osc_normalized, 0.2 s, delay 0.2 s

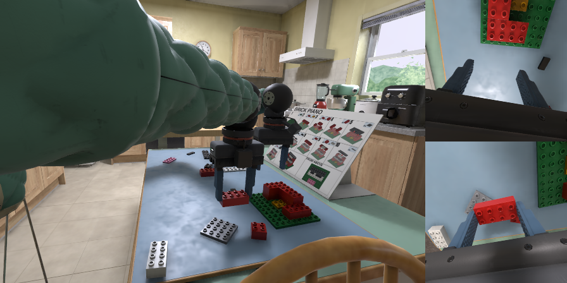R 764 86 89, -1 0 -100, 92 40 -1, 63. L 874 284 94, 0 0 -100, -96 -28 0, 72. Camera 761 -355 309, -11 97 -22, 99 12 3

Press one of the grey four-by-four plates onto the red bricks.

[0.201, 0.061, 0.016, 0.000, 0.000, 0.001, 0.04, -0.057, 0.256, -0.023, -0.003, -0.002, -0.214, -0.30]
